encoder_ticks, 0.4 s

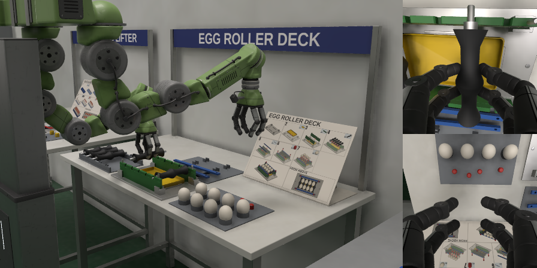R joints 17 14 80 24 106 163 0, 555 -339 1111, 0 0 -100, 0 100 0, 30, tips 18 -23 146, 18 23 147, -18 23 147, -18 -23 147. L joints -8 -12 46 85 114 165 25, 451 111 952, -1 -13 -99, 3 99 -13, 20, tips 19 17 146, 18 -19 146, -18 -18 146, -18 17 145. Torso joints 782. Base. Camera -535 -1260 1434, 67 71 -23, 73 -68 0
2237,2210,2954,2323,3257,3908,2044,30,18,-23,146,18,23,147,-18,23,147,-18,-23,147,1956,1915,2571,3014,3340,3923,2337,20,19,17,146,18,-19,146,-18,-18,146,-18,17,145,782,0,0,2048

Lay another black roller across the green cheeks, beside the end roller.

2237,2209,2955,2323,3257,3908,2044,31,18,-23,146,18,24,147,-18,24,147,-18,-24,147,1860,2055,2325,3138,3519,3826,2564,6,19,-2,137,18,10,132,-18,11,132,-18,-10,132,783,0,0,2048
